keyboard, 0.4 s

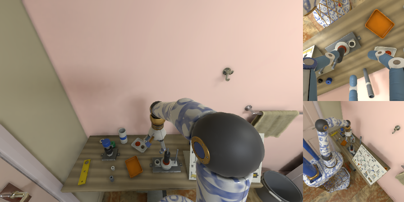R 29 557 389, -1 100 -2, -52 1 86, 69, tips 0 -42 147, 36 21 147, -37 21 147. Base. Camera 775, 0 55 83, 100 0 0

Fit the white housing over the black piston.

B 0 67 0.1
